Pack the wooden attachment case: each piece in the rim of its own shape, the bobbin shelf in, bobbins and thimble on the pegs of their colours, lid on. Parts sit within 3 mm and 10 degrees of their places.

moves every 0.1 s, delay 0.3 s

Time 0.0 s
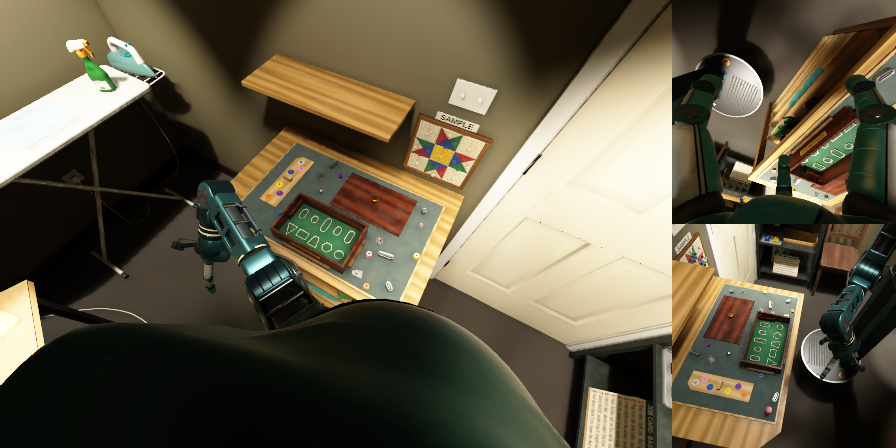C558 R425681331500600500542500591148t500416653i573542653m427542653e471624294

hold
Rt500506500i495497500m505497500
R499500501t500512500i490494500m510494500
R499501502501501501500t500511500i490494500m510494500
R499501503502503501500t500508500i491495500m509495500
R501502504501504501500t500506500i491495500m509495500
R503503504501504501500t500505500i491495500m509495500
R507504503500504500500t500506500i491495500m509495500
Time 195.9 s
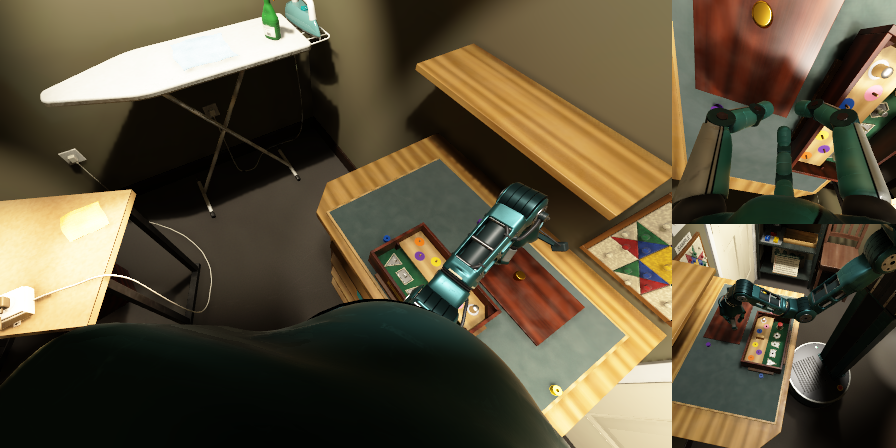C558 R599659333500600500407500462030t500477653i520512653m480512652e540629284

Re505513505
R500500499e505511505
Re504509504
R500501500
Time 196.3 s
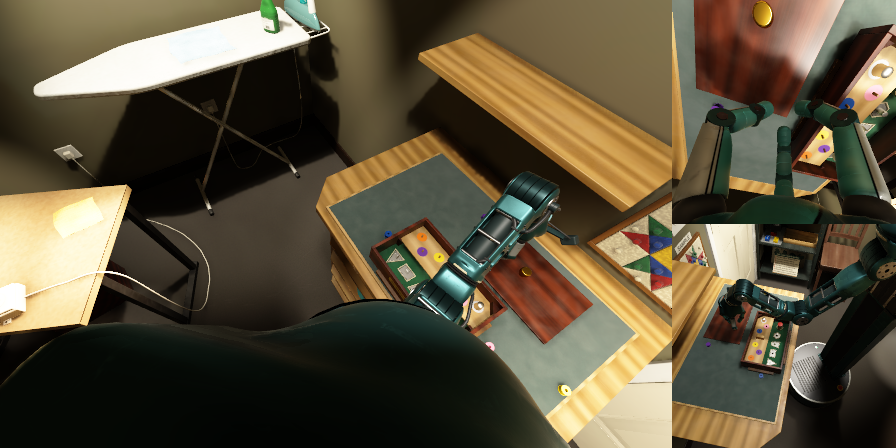C558 R599652333500600500407500462030t500477653i520512653m480512652e542627286

Re501503501
hold
R500500500
hold
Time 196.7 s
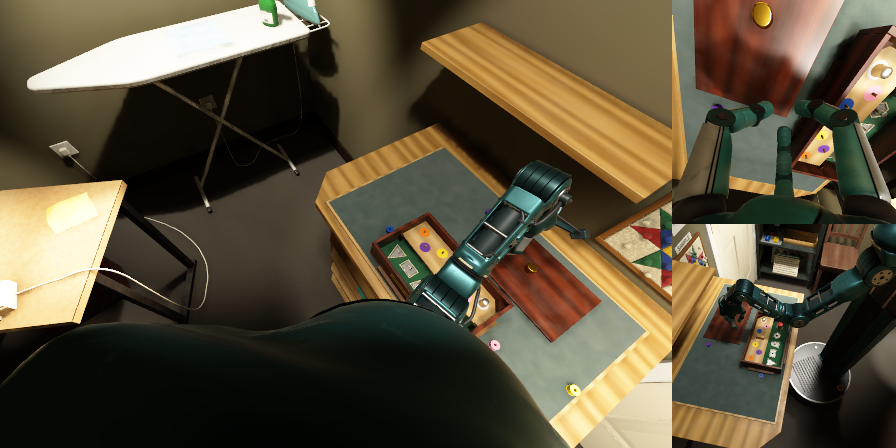C558 R599646333500600500407500462030t500477653i520512653m480512652e544625287

hold
R499500504
R498500509501500499500
R495500522501498498500
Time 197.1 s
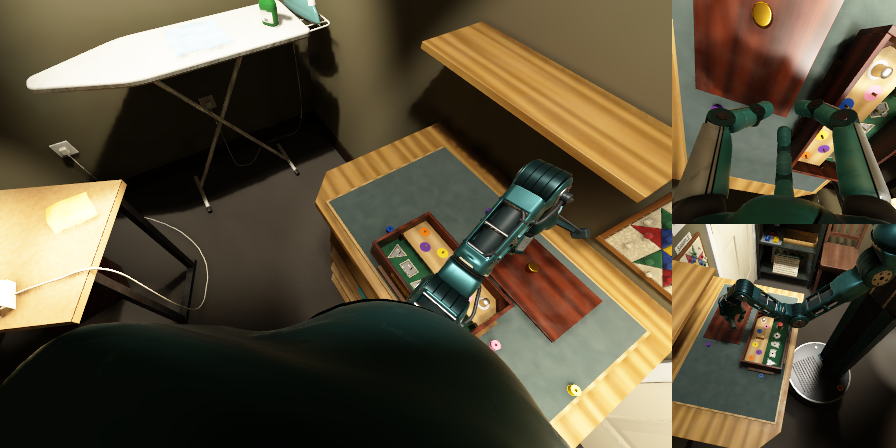C558 R599646333500600500407500462030t500477653i520512653m480512652e544625287

R492500534501497497500
R490500541501497497500
R490502542501497497500
R496507534501497497500
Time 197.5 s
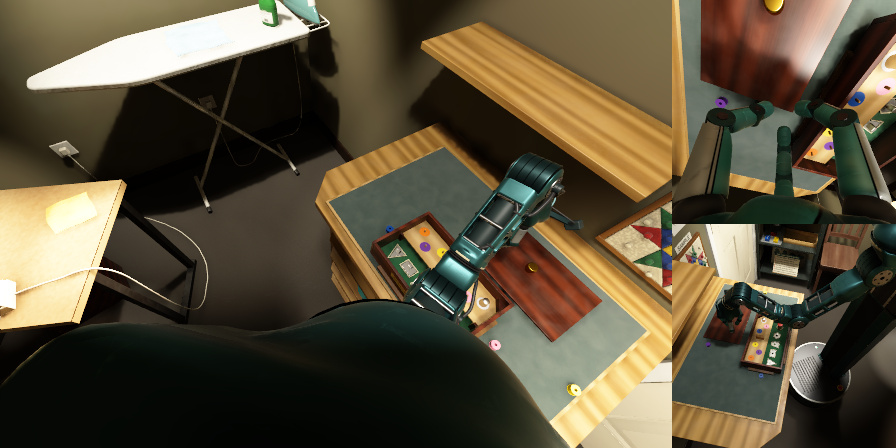C558 R597646340501600501408502460030t500477653i520512653m480512652e543624290

R504514524501496498500
R514523518501495499500
R523529516501494500500
R529528516501493500500
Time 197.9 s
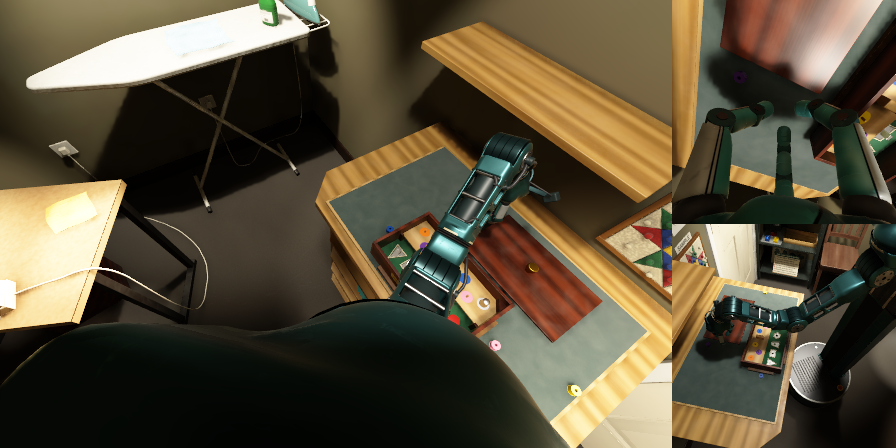C558 R595648356506600502410506456030t500477653i520512653m480512652e541619298

R531523517501492500500
R527517514501493499500
R521512511501495499500
R513508506
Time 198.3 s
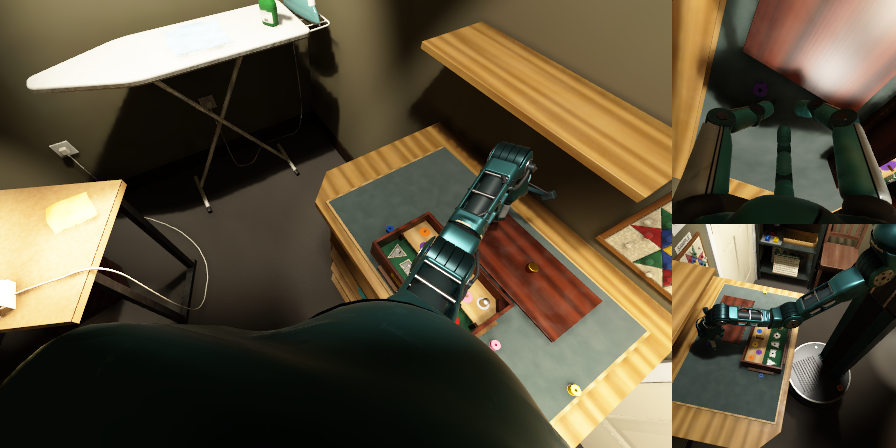C558 R604659363505600502415505448030t500477653i520512653m480512652e545614301

R507503503501499500500
R503502501
hold
hold
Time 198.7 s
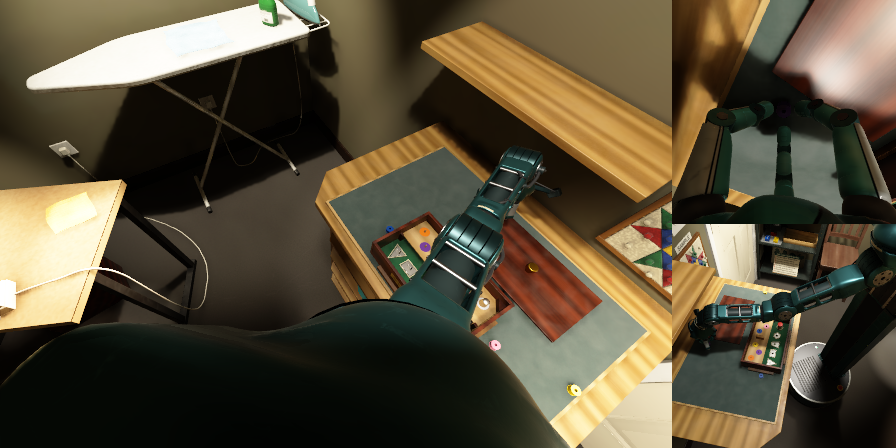C558 R612664367505600503418506443030t500477653i520512653m480512652e552602305

hold
hold
R499502500500499499500t500502500i497498499m502499500
R498504500t500505498i493496497m506497498
R498506500t500502499i498499499m501499499
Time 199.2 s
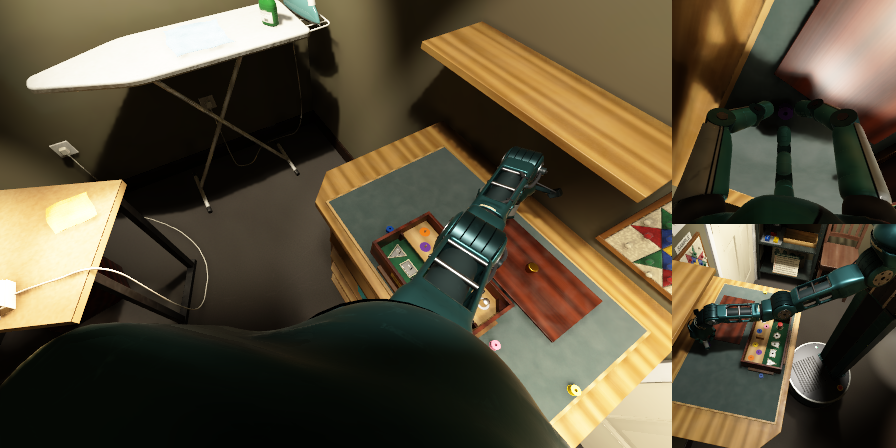C558 R612664368505600503419506442030t500477653i520512653m480512652e553601305

R499507500t500499501i501501501m499500501
R500506500t500498501
R500504500i502501501
R500502500
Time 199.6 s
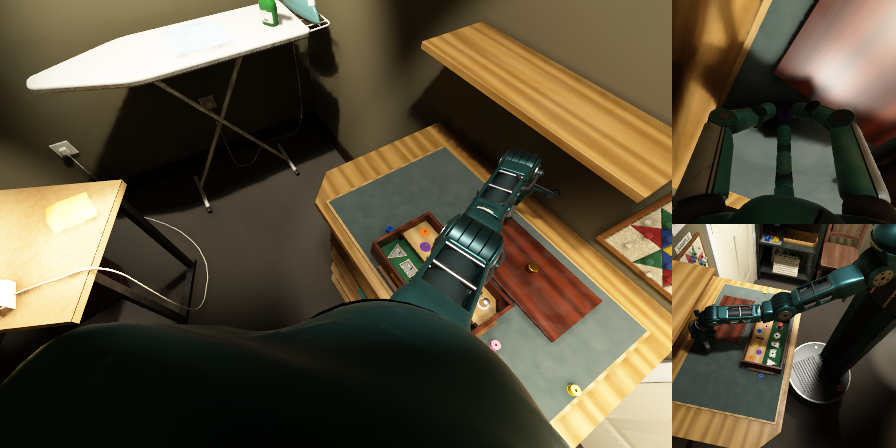C558 R612666368506600503419507442022t500480651i516509651m483510651e552602305

hold
hold
Rt500503500i497498500m503498500
R500501500t500505500i495497500m505497500
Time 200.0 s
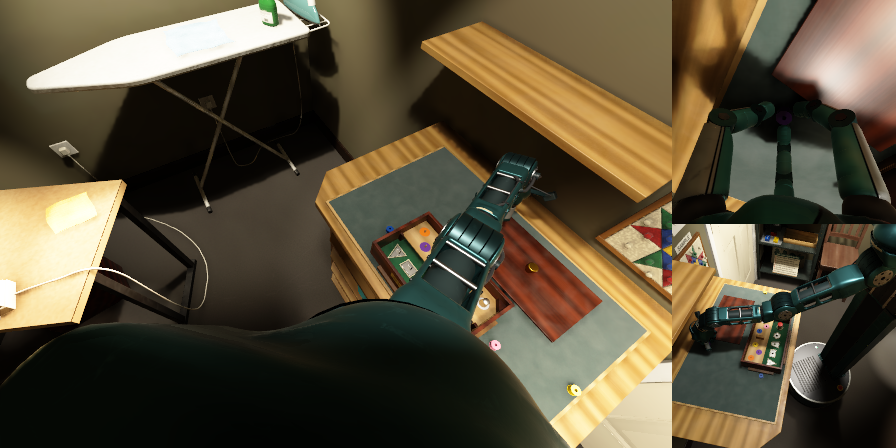C558 R612668368506600504419507442027t500478652i519511653m481511653e553602305

Rt500505500
Rt500505500i495497500m505497500
R501500500t500505500i495497500m505497500
R501499500t500502499i497498498m503498498
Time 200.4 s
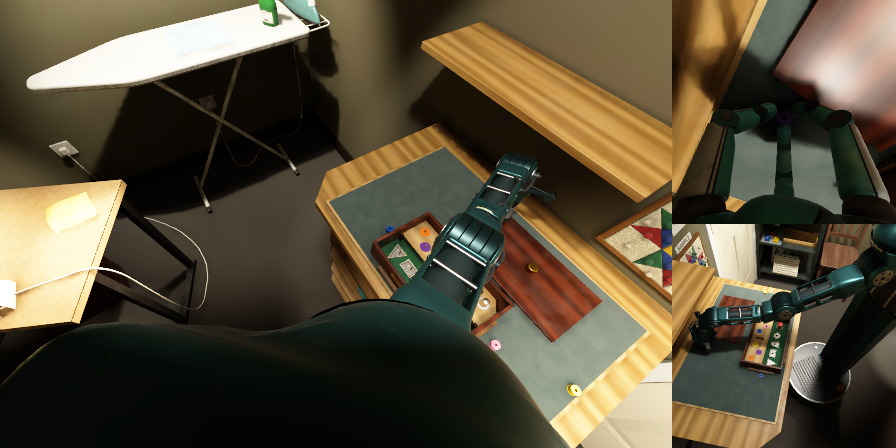C558 R612668368506600504419507442020t500482652i516509653m484509653e553602305

R501498499t500504497i493496495m507496495
R500496500t500506496i491495494m510495494
R500495500
Rm508495496
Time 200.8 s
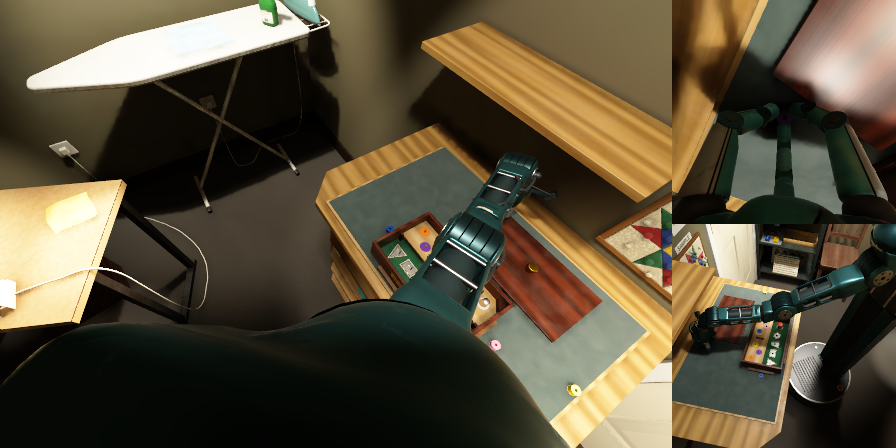C558 R612667368506600503419507442016t500484653i514508653m485509653e553601305

R500498500
hold
hold
hold
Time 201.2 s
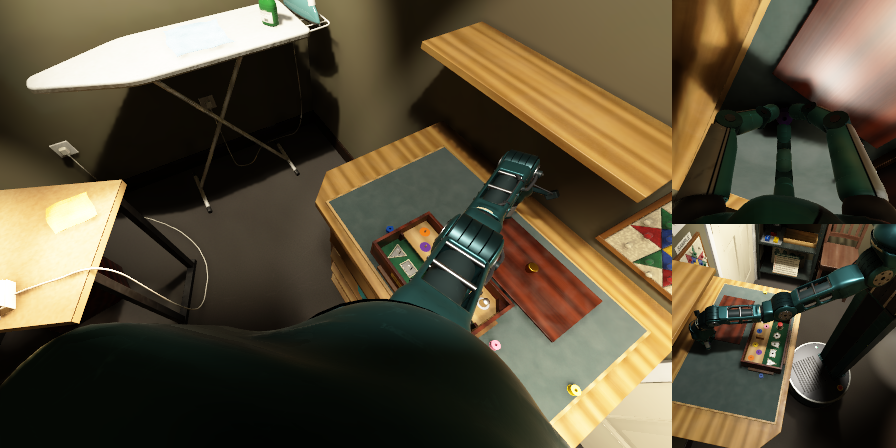C558 R612666368506600503419507442015t500484652i514508652m486508652e553602305

R499498500
R499495500
R498492499
R496489498500501500500
R489487494500504500500
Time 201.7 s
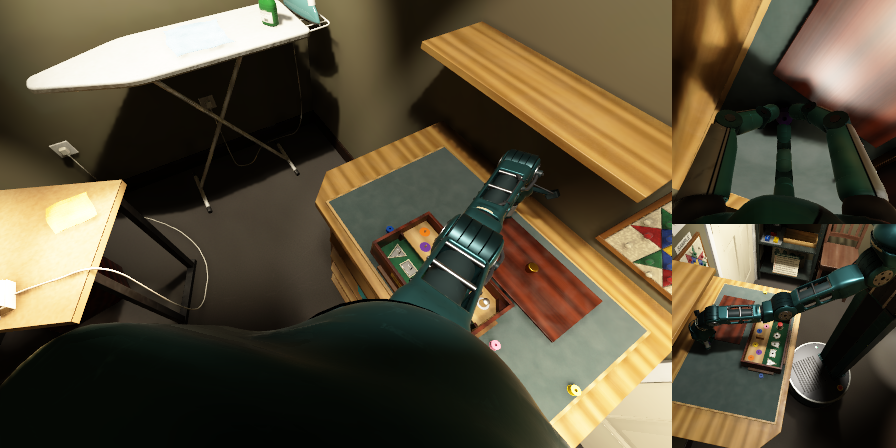C558 R612665368506600504419507442015t500484652i514508652m486508652e552602305

R482486489500506500500
R475484485500508501500
R470482482500509501500
R464481479499509501500
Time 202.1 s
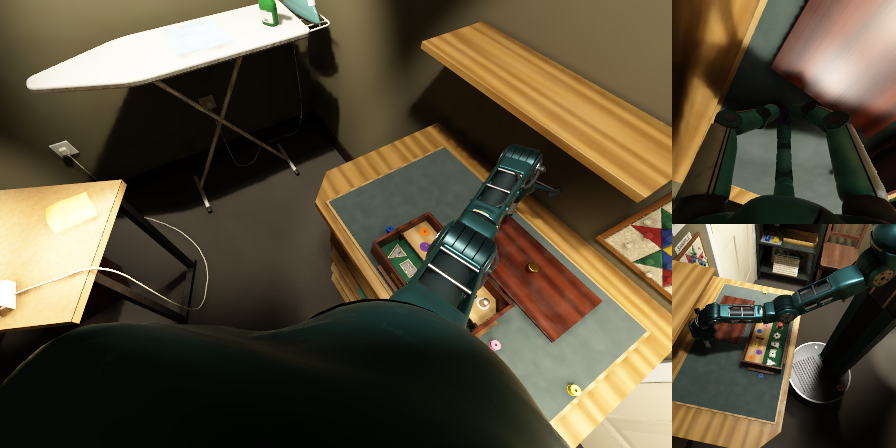C558 R610661367506600504418507444015t500484652i514508652m486508652e550607303

R459482476498508501500
R453488473498507502500
R448496469498505503500
R446500468498504503500
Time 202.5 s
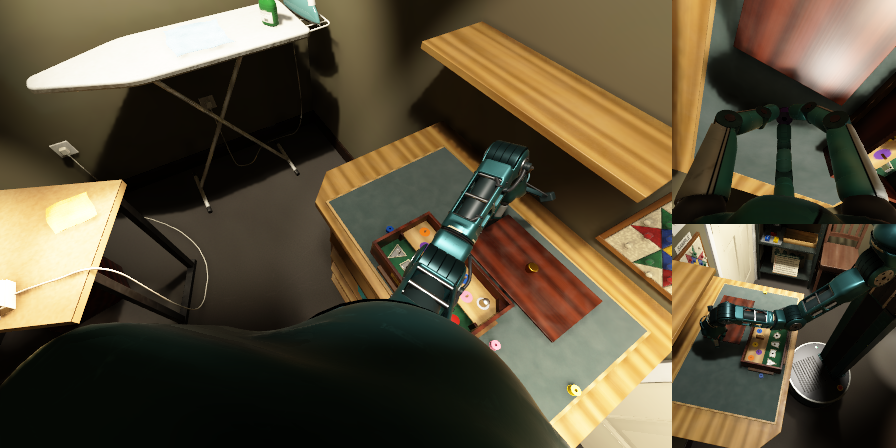C558 R597653359506600504411507454015t500485652i513508652m486508652e541619298

R447500469498504503500
R453500472
R462501477498502502500
R475505486
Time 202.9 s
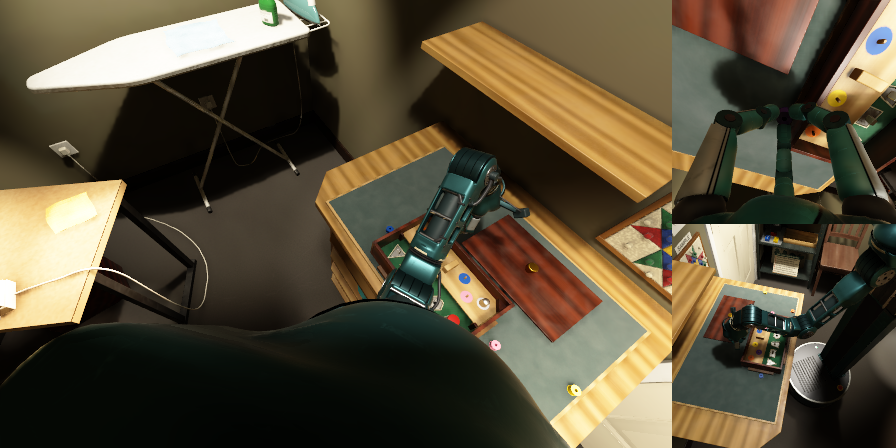C558 R576650346504600502408505462015t500485652i513508652m486508652e530630290

R487509493
R496510497
R499508500499500501500
R500505501
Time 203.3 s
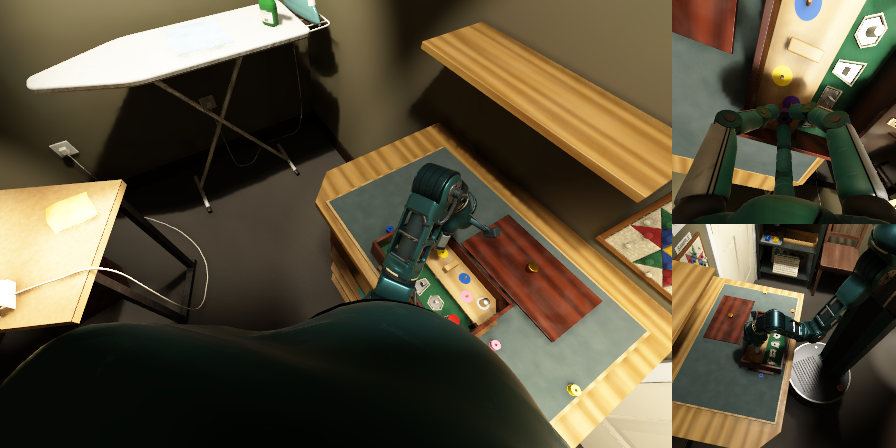C558 R559651336502600501406502465015t500485652i513508652m486508652e521636284

R500503500
R500501500
hold
hold
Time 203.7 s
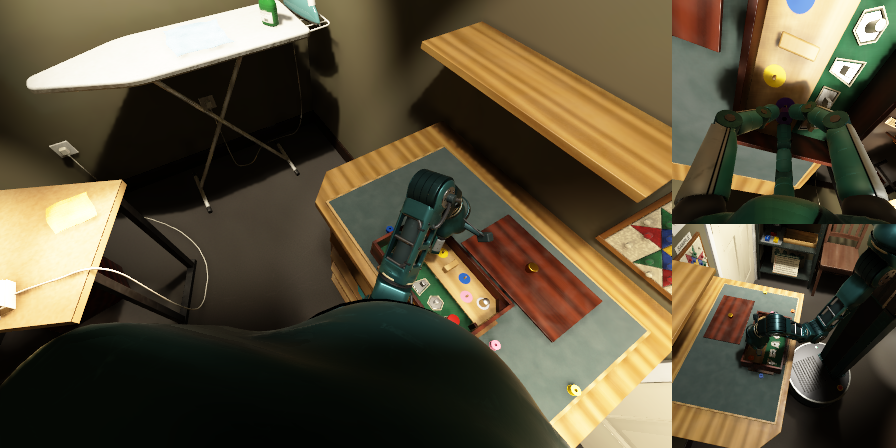C558 R558654335501600500406501465015t500485652i513508652m486508652e520637282

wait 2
R499501500
R499502500
R499503499
R500504499
R500507500
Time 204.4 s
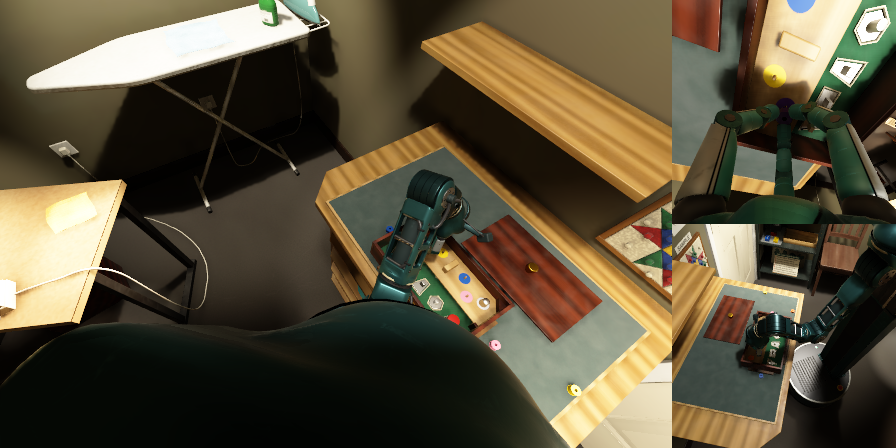C558 R558654335501600500406501465015t500485652i513508652m486508652e520637282

R500509500
R500508500
R500506500
R500503500
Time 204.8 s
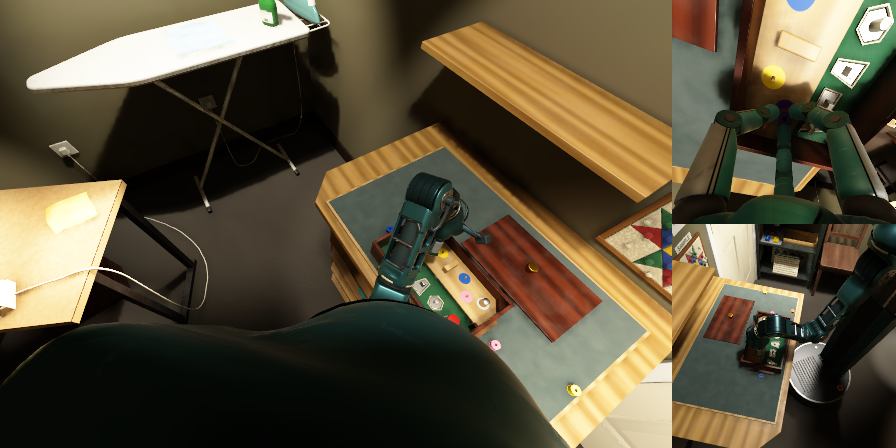C558 R558656335501600500406501465015t500485652i513508652m486508652e519638280

hold
hold
R500500500t500503499i496497498m504498498
R500501500t500501500i499500500m501500500
